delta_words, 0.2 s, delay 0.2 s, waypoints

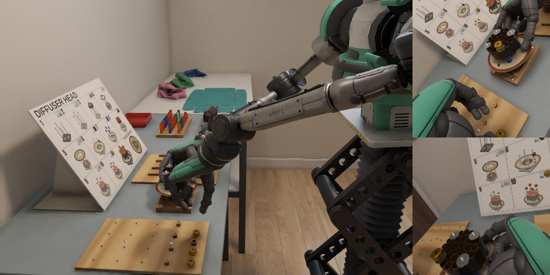R -86 418 843, -8 51 -86, -100 -1 9, 44, tips 18 7 125, 16 88 126, 6 44 72, -10 41 64, -21 39 58. L -34 394 666, 0 100 -1, 84 -1 -54, 25, tips 15 -27 124, 24 -67 125, 6 -67 125, -10 -40 66, -21 -39 59. Base. Camera 1296, -1 34 94, 100 2 0

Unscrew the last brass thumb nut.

R down 2 tipaway 0 close 1t497500500i499500500m500500500r500500498l500500500 L left 5 up 38 away 15 cw 32 close 1t500500500m500500500r500500500l501500499 B500501500
